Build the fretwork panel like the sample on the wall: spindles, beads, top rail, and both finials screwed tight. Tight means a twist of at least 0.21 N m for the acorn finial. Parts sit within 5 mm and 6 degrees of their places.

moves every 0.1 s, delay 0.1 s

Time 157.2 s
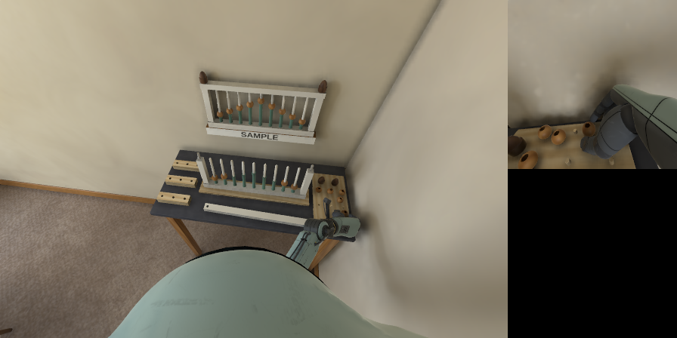C554 R604721345527568568593500464021t519528649i520584650m508553590r487548579e509672246 E491553

R500501500t500505500i500496500
Rt500507500i500495500
R500501500t500507500i500494500
Rt500506500i501494500
Rt499505500i500494500
Rt499503499i500496499m500500499
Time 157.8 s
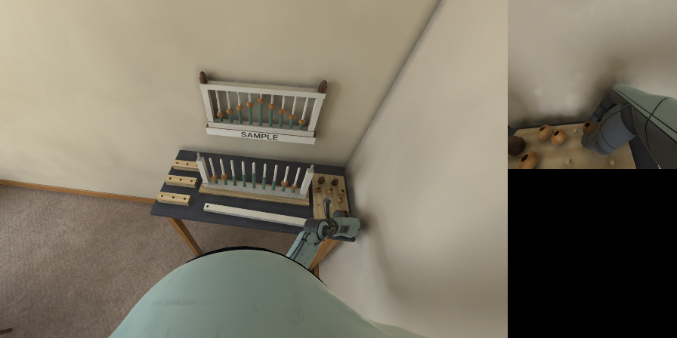C554 R604722346527568568593500464012t520534649i520579651m508552590r487548579e509672246 E491553

Rt500505498i501495498m500500496r500500497
R500498500i501495498r500500496
R500485500t499504499i500497499m500500496
R498473501m500500496r500501497
R492472502500499500500t500504499
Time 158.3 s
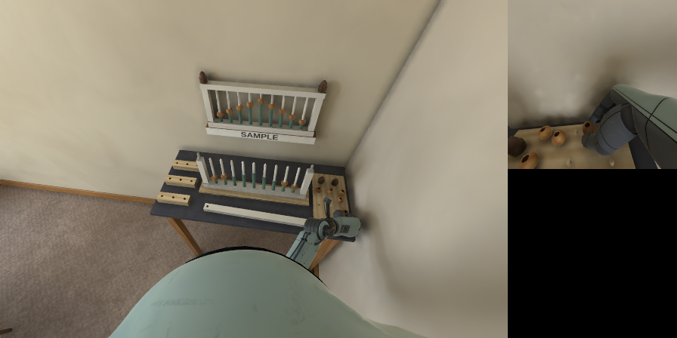C554 R604719345527568568593500464011t520535649i521578650m508553586r487548576e509672246 E491553

R485477504500498500500
R475476507500497500500
R467473509500496500500
R463471510500495500500
R461471510500495500500
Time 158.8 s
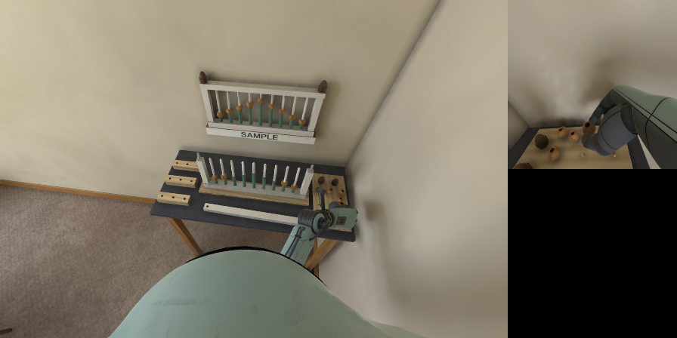C554 R593704348524568569595500467012t520535649i520578650m508553583r487549574e505672242 E491553

R461470511500496500500
R461470511500496501500t501505499m500500499r500500499
R461471511500495501500i500495499m500500498r500500498
R460471511500495500500
R459472510500496500500r500501499
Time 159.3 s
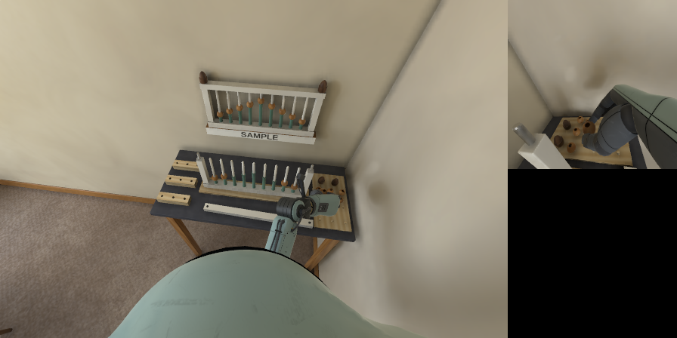C554 R572688354519568570597500475012t520535649i520578650m508553582r487550573e503672239 E491553

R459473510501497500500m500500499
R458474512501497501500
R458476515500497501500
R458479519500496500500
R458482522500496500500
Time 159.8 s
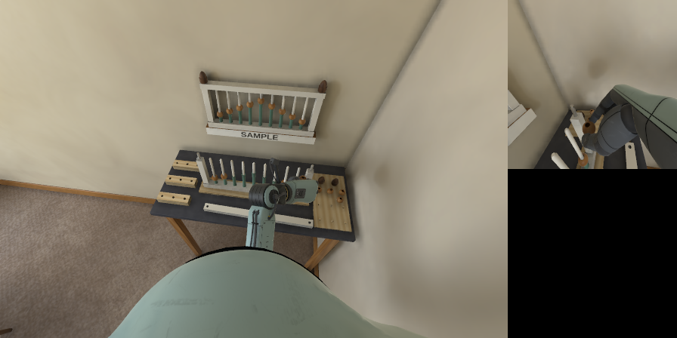C554 R548673360515568572598500480011t520535649i520578650m508553580r487550572e503672243 E491553

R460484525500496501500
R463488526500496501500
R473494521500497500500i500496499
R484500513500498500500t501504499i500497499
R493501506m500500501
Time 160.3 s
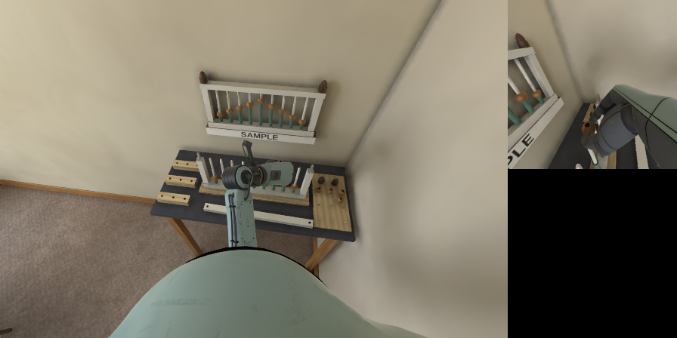C554 R528666371511568572599499486011t520535649i520578650m508553580r487550572e500671256 E491553

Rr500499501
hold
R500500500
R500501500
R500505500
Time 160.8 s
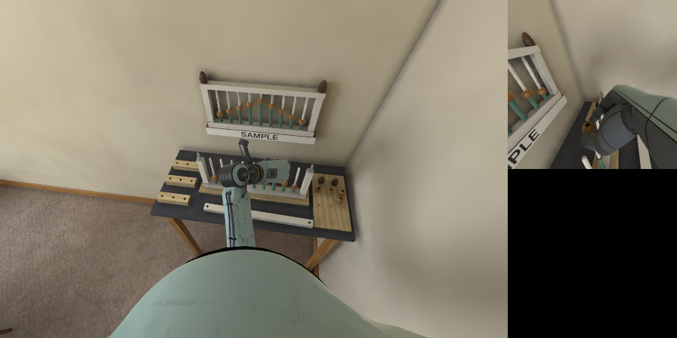C554 R526666373510568573599500487011t520535649i520579650m508553581r487549573e500670257 E491553

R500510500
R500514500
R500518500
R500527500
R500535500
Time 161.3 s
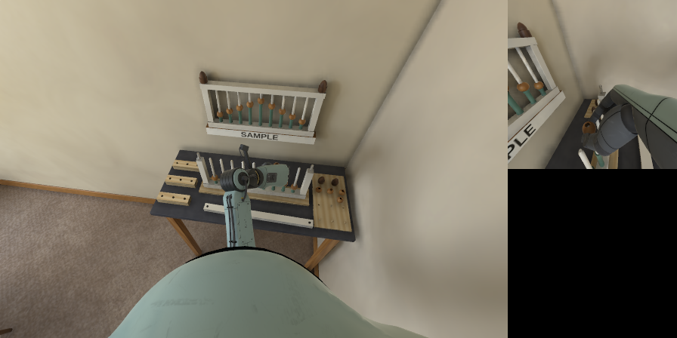C554 R526674373510568573599500487011t520535649i520579650m508553581r487549573e500671255 E491553

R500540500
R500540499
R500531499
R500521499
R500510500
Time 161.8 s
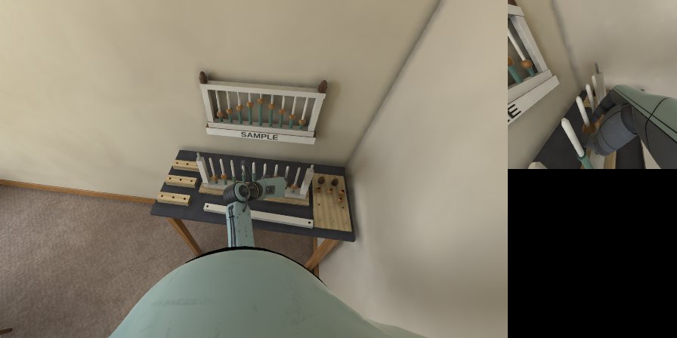C554 R526693373510568573599500487011t520535649i520579650m508553581r487549573e501672249 E491553

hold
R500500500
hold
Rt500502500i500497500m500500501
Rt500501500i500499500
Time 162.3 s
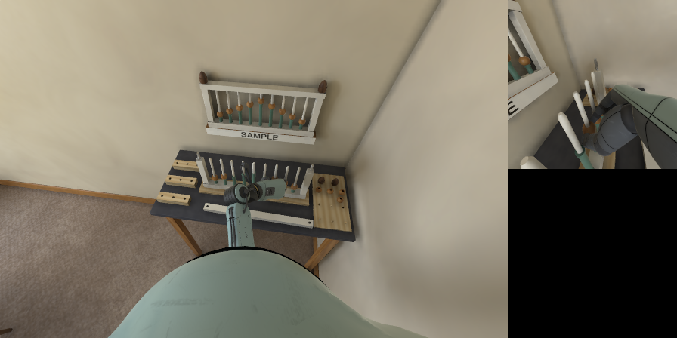C554 R526695373510568573599500487011t520535649i520579650m508553581r487549573e501672249 E491553

R500501500t500499500i500500499m500500499
Ri500501500m500500499
Rt500499500
Rt500499500i500501500
R500500498i500501500
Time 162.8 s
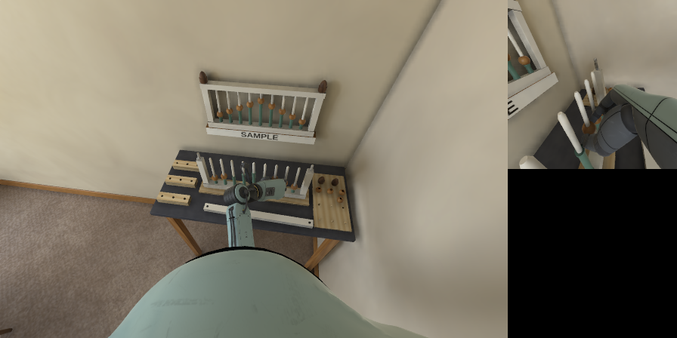C554 R526695373510568573599500487014t520534649i520580650m508553581r487549573e501672249 E491553

R498499485
R498497472t500499500m500500503r500499503
R503498472m500500506r500499505
R511501480m500500506r500499505
R525506489m500499504r500500504
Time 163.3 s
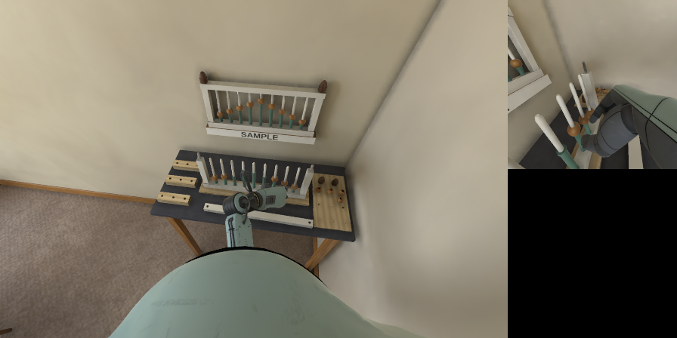C554 R527694363510568573599500487015t520532649i520581650m508552585r487548576e502672240 E491553

R538508496m500500503
R547510499t499499500
R551511499500500500500m500501502
R553511498
R553511498
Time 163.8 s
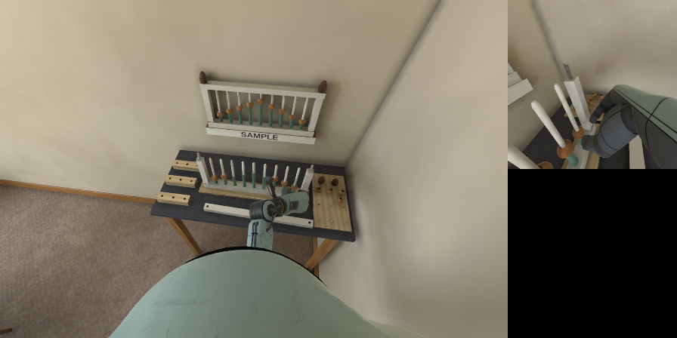C554 R550700361509568572599500488016t519532649i520581650m508552589r487548579e502672236 E491553

R553511499
R554511499
R554511498
R553511498
R553511498
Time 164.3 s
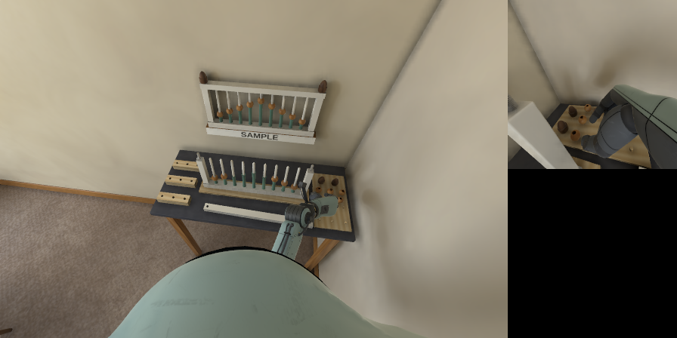C554 R579706360509568573599500488016t519532649i520581650m508552590r487548579e505672242 E491553

R551512499
R540514499
R526514499
R512509500
hold
